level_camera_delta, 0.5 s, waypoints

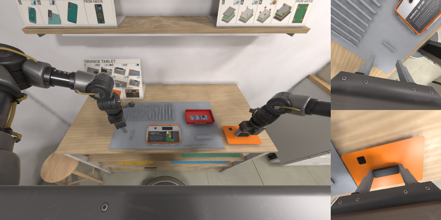R 479 631 303, 0 100 0, 100 0 1, 69. L -237 556 315, 0 100 0, 43 1 -90, 60. Base. Head 0 52. Camera 669, 0 79 62, 100 0 0

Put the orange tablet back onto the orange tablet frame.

R316491504500500500490 L500501500 B500500500
